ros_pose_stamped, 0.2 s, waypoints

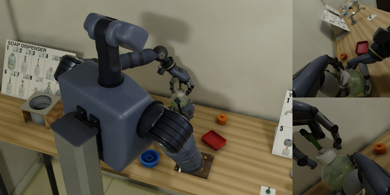R 605 142 944, 31 85 -42, 94 -34 0, 87, tips 15 -3 124, 21 103 125, 4 96 126, -13 98 122, -27 94 108. L 602 135 1035, 0 0 -100, -54 84 1, 52, tips 16 -13 124, 24 -80 125, 7 -80 125, -10 -40 62, -21 -39 56. Base. Camera -577 -716 2201, 57 52 -64, 67 -74 -1
right_pose: {position: {x: 0.6045, y: 0.1425, z: 0.9444}, orientation: {x: -0.689, y: -0.484, z: -0.442, w: 0.309}}
right_gripper: {position: 0.0873}
right_thumb: {thumb_x: 0.0146, thumb_y: -0.0030, thumb_z: 0.1239}
right_index: {index_x: 0.0208, index_y: 0.1027, index_z: 0.1248}
right_middle: {middle_x: 0.0040, middle_y: 0.0958, middle_z: 0.1255}
right_ring: {ring_x: -0.0126, ring_y: 0.0979, ring_z: 0.1218}
right_little: {little_x: -0.0275, little_y: 0.0938, little_z: 0.1075}
left_pose: {position: {x: 0.6019, y: 0.1348, z: 1.0346}, orientation: {x: 0.280, y: -0.960, z: -0.002, w: 0.001}}
left_gripper: {position: 0.0519}
left_thumb: {thumb_x: 0.0156, thumb_y: -0.0129, thumb_z: 0.1245}
left_index: {index_x: 0.0238, index_y: -0.0797, index_z: 0.1251}
left_middle: {middle_x: 0.0065, middle_y: -0.0799, middle_z: 0.1250}
left_ring: {ring_x: -0.0097, ring_y: -0.0401, ring_z: 0.0616}
left_little: {little_x: -0.0213, little_y: -0.0395, little_z: 0.0557}
base: {forward: 0.0000, left: 0.0000, turn_left: 0.000}

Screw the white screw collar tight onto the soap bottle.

right_pose: {position: {x: 0.6045, y: 0.1425, z: 0.9439}, orientation: {x: -0.691, y: -0.484, z: -0.440, w: 0.308}}
right_gripper: {position: 0.0722}
right_thumb: {thumb_x: 0.0165, thumb_y: 0.0308, thumb_z: 0.1231}
right_index: {index_x: 0.0208, index_y: 0.0893, index_z: 0.1280}
right_middle: {middle_x: 0.0040, middle_y: 0.0841, middle_z: 0.1247}
right_ring: {ring_x: -0.0124, ring_y: 0.0943, ring_z: 0.1222}
right_little: {little_x: -0.0278, little_y: 0.0950, little_z: 0.1068}
left_pose: {position: {x: 0.6020, y: 0.1349, z: 1.0345}, orientation: {x: 0.485, y: -0.875, z: -0.002, w: 0.002}}
left_gripper: {position: 0.0522}
left_thumb: {thumb_x: 0.0147, thumb_y: -0.0131, thumb_z: 0.1245}
left_index: {index_x: 0.0235, index_y: -0.0794, index_z: 0.1251}
left_middle: {middle_x: 0.0065, middle_y: -0.0800, middle_z: 0.1250}
left_ring: {ring_x: -0.0097, ring_y: -0.0402, ring_z: 0.0631}
left_little: {little_x: -0.0213, little_y: -0.0395, little_z: 0.0597}
base: {forward: 0.0002, left: 0.0000, turn_left: 0.000}
